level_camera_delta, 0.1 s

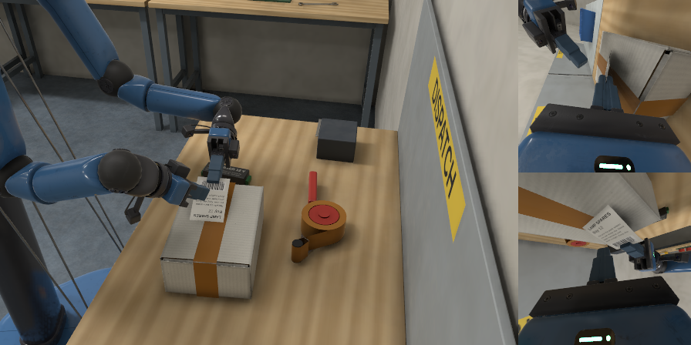R -123 656 818, 55 65 53, -70 0 72, 0. L -105 692 911, -10 28 -96, 3 96 28, 0. Base. Camera 837, 0 59 81, 100 0 0

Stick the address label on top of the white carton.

R504521504500500500501 L499512500500500500500 B500500500
